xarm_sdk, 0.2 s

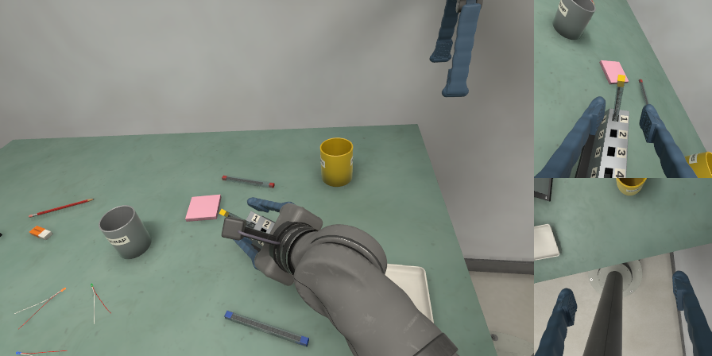R 400 -115 288, 0 0 -100, 8 -100 0, 124. L 698 135 129, 72 -55 -43, -32 -81 50, 46. Camera 491 464 533, 33 -70 -63, -94 -31 -15
right.set_servo_cartesian([399.5, -115.1, 287.9, -179.8, 0.1, 4.4])
right.set_gripper_position(850)
left.set_servo_cartesian([698.0, 135.3, 129.0, 130.8, -48.8, 19.4])
left.set_gripper_position(318)

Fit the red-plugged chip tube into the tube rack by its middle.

right.set_servo_cartesian([399.5, -115.1, 287.9, -179.9, 0.0, 4.4])
left.set_servo_cartesian([674.1, 149.5, 146.3, 130.8, -48.6, 19.1])
